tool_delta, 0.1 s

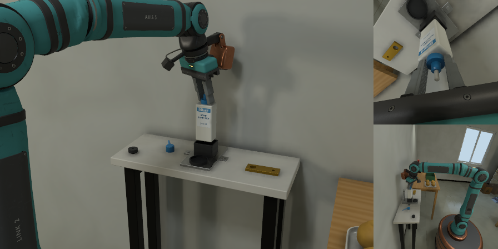R 50 324 1072, 21 97 15, -59 0 81, 29. Camera 506, 0 35 94, 100 1 0

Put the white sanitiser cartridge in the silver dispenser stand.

R500500502500500500492
